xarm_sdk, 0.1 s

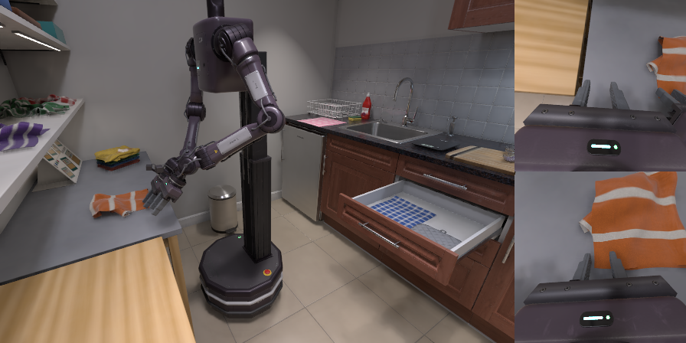R 459 23 803, 71 -4 -71, -2 -100 4, 34. L 441 216 866, 71 -3 -71, 0 -100 4, 37. Base. Camera 486 1117 1356, -44 -81 -39, -87 49 -2
right.set_servo_cartesian([459.4, 23.2, 803.3, 177.1, -44.9, 0.8])
right.set_gripper_position(263)
left.set_servo_cartesian([440.9, 215.5, 865.7, 177.1, -44.9, 2.1])
left.set_gripper_position(285)
base.move(0.0, 0.0, 0.0)

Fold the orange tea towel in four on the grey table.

right.set_servo_cartesian([459.9, 23.0, 798.6, 177.1, -44.8, 0.8])
left.set_servo_cartesian([440.9, 215.3, 865.8, 177.1, -44.9, 2.1])
base.move(0.1, -0.2, 0.0)
